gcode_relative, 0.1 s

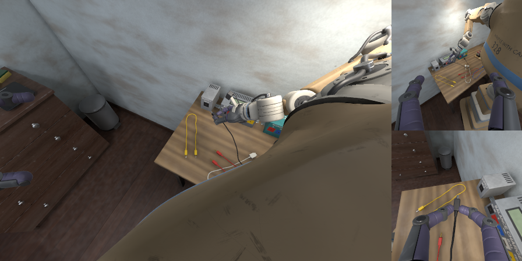R 309 -346 1007, 67 14 -73, 20 -98 -1, 7, tips 0 -13 144, 0 11 144. L 304 89 1331, -15 -89 -43, -99 17 0, 126, tips 0 75 146, 0 -74 147. Base. Head -38 59. Camera 67 -42 1512, 41 -32 -86, -62 -79 0

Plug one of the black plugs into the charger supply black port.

T1 G91 G1 X15.5 Y-2.4 Z-9.9 A0.0 B0.1 C-8.2 S0.0
T1 M100 (thumb) 0.0 3.6 -3.0
T1 M100 (index) 0.0 -4.5 -5.0
T2 G91 G1 X0.3 Y-0.2 Z-0.1
